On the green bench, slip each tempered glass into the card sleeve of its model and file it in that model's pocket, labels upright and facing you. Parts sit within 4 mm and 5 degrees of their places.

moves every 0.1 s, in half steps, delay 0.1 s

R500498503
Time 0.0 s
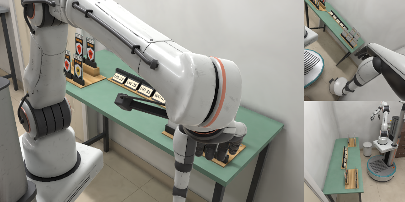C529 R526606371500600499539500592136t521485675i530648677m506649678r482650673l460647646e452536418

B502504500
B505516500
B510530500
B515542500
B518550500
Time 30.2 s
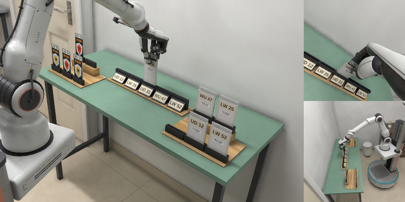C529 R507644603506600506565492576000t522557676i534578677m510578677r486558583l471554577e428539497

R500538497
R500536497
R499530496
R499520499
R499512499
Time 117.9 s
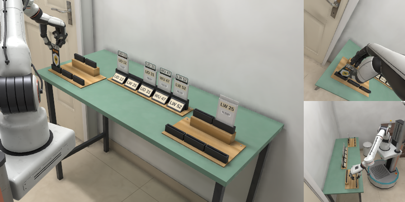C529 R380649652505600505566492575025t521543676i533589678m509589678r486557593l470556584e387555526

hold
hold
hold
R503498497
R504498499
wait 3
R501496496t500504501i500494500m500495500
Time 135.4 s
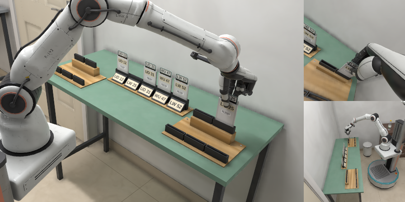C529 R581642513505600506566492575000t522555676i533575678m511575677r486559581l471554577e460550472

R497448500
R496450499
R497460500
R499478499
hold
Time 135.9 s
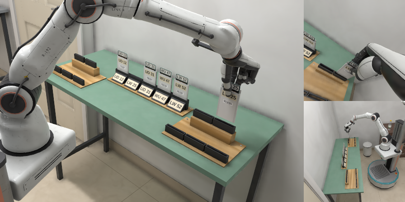C529 R580631513505600505566492575000t522555676i533575678m511575677r486559581l471554577e458548472

hold
hold
R478496512
R455496526
R431494542
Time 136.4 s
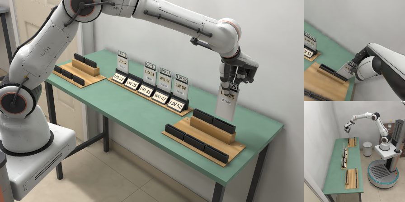C529 R576631516505600506566492575000t522555676i533575678m511575677r486559581l471554577e455546472

R416496552
R408496558
R405496558
R405496558
R402496561
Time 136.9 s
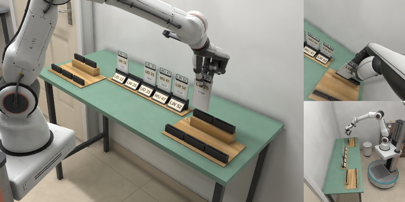C529 R552631531506600506566492574000t522555675i533575678m511575677r486559581l471554577e435536475

R405496561
R405498564
R409500568
R416500572
R421502579500498503500
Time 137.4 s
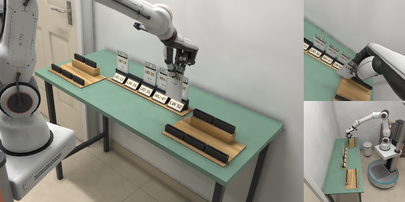C529 R527631550506600505566492574000t522555675i533575678m511575677r486559581l471554577e419532474

R425502583
R428504589501498501500
R432504587
R432504587
R432504587
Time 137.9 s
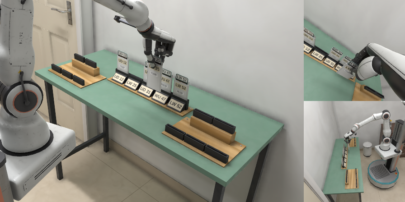C529 R507632574506600505566492575000t522555675i533575678m511575677r486559581l471554577e416532477

R431504589
R432504590503500503500
R432506590
R435504590
R446506590
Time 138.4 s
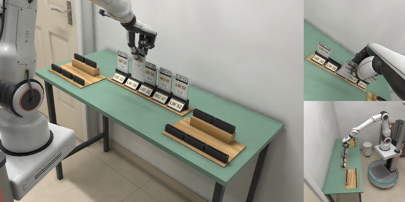C529 R489634599505600506566493575000t522555675i533575678m511575677r486559581l471554577e417533486

R465506588
R493506576
R515504559
R525502538
R523500519
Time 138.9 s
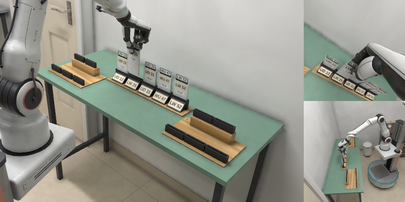C529 R487636618504600505566493575000t522555675i533575678m511575677r486559581l471554577e422538500

R516500507
R506502500
hold
hold
R500498497501500499500
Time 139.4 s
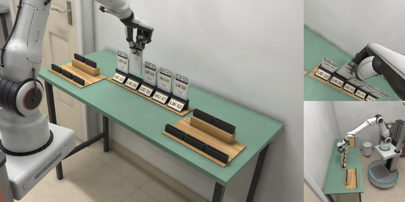C529 R489636619504600506566492575000t522555675i533575678m511575677r486559581l471554577e423539501

hold
hold
hold
hold
R501500496
hold
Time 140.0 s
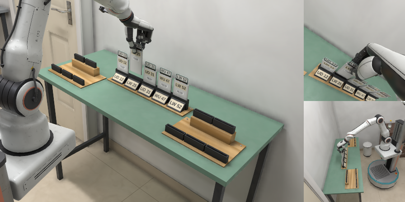C529 R489637619505600507566492575000t522555675i533575678m511575677r486559581l471554577e423539501

R501498496
hold
hold
hold
R497508500
R496518501500498500500
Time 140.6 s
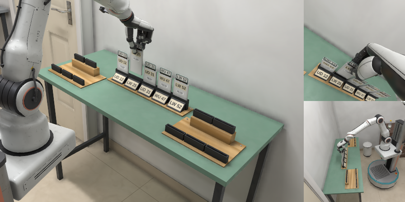C529 R489637619505600507566492575000t522555675i533575678m511575677r486559581l471554577e423539501

R497524500
R499524499
R500526497
R501528499
R501534499
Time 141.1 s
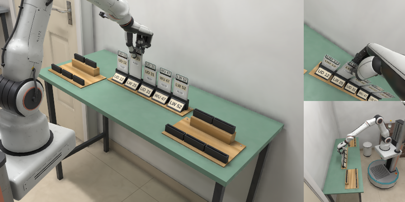C529 R489644619505600506565492576000t522555675i533575678m511575677r486559581l471554577e424540503

R500538497
R499536496
R500530497
R499520499
R499512499
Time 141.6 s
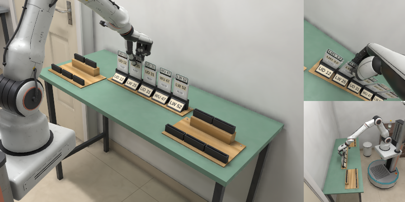C529 R489654619504600507565492576000t522555675i533575678m511575677r486559581l471554577e426542506

hold
R500500497
hold
hold
Rt503528488i497486494m497487493l500500501
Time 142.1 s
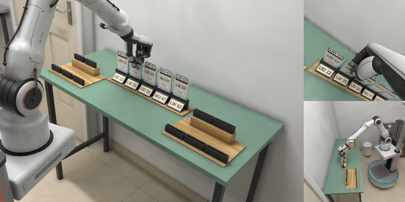C529 R489655619505600507565492576000t522555675i533575678m511575677r486559581l471554577e426543507

Rt501510497i499495498m499495498l500500501
Rt500499500i500501500m500501500r500500499l501500500
Rt500499500i500501500r500499500l501500500
Rt500499500i500502500m500502500r500499500
Rt500499500i500502500m500502500r500501500
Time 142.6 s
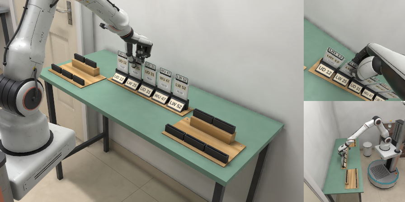C529 R489655619505600507565492576004t522552676i533577678m511577678r487558581l470554577e426543507

Rt500495500i500507500m500507500r500500502l501500501
Rt500488500i500512500m499513500r500499503l501500502
Rt500486500i500515500m499516500r499499508l500501506
Rt500491500m499511500r499499507
Rm499505500r499500504
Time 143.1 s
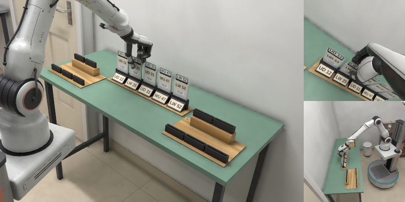C529 R489655619505600507565492576032t522539676i533592678m510593678r486557587l470554581e426543507

Rr500500503l500501502
R499496499t500500501r500500503
R499482499r500500503
R500462500i501500500r500500502
R501438499
